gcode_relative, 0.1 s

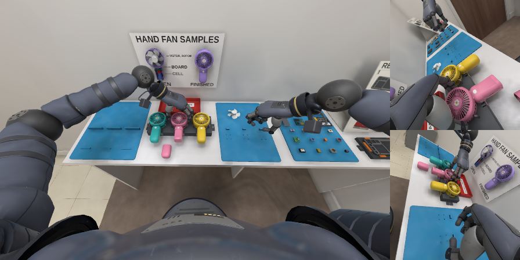R 401 -250 124, 0 0 -100, 61 79 0, 15, tips 17 26 107, 17 68 108, 7 43 74, -10 40 66, -21 39 60. L 508 55 69, 0 0 -100, 4 100 0, 70, tips 14 -3 125, 24 -89 125, 7 -88 125, -10 -43 56, -22 -42 51. Base. Head -2 55. Camera 122 -3 522, 57 -2 -82, -4 -100 0

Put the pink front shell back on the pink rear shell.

T1 G91 G1 X0.0 Y0.0 Z0.0 A0.0 B0.0 C0.0 S15.1
T2 G91 G1 X0.0 Y-0.3 Z-0.5 A0.0 B0.0 C0.0 S57.4
T2 M100 (thumb) -0.9 7.7 0.0
T2 M100 (index) 0.5 -4.5 0.0
T2 M100 (middle) 0.0 -3.5 0.0
